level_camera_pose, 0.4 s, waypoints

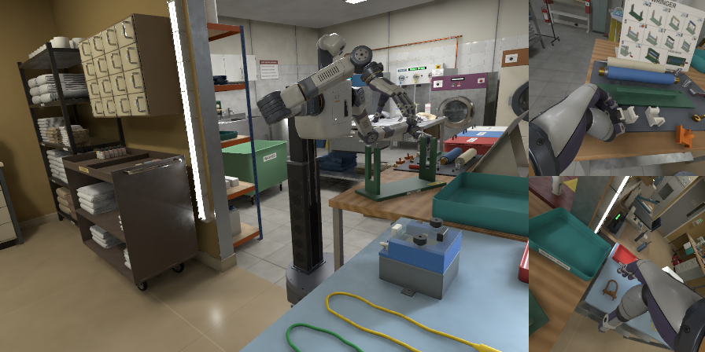R 408 120 1040, 0 100 0, 72 0 -69, 96, tips 15 -12 123, 21 106 124, 4 106 125, -13 107 122, -28 104 102. L 925 406 1870, -39 67 -63, -85 0 53, 9, tips 15 -30 124, 16 -65 125, 6 -44 69, -9 -40 61, -21 -39 55. Base. Camera 444, -2 26 97, 100 8 0
R602530510500600500572500431096t500500500i500500500m500500500r500500500l500500500 L731601718461567437415500553009t500500500i500500500m500500500r500500500l500500500 B500500500

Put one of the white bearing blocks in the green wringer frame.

L731595717461567437415500553000t502481493i502520493m500500496r499499497l500499497
